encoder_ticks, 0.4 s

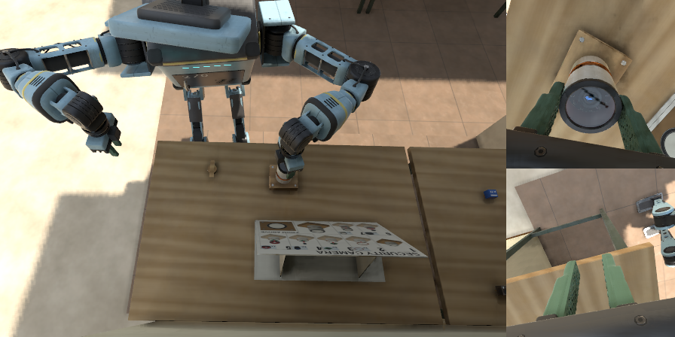R joints 149 67 -102 123 -72 96 156, 405 -311 160, 0 1 -100, -98 18 0, 27. L joints 127 47 -89 104 -83 96 156, 505 233 111, 0 1 -100, 99 14 0, 58. Torso joints 379. Base. Camera 901 51 1016, -40 7 -91, 12 99 2
3743,2810,883,3443,1231,3144,3822,27,3493,2578,1038,3231,1101,3140,3821,58,379,0,0,2048

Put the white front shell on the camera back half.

3743,2810,883,3442,1231,3144,3822,27,3483,2579,1034,3234,1091,3130,3822,52,379,0,0,2048
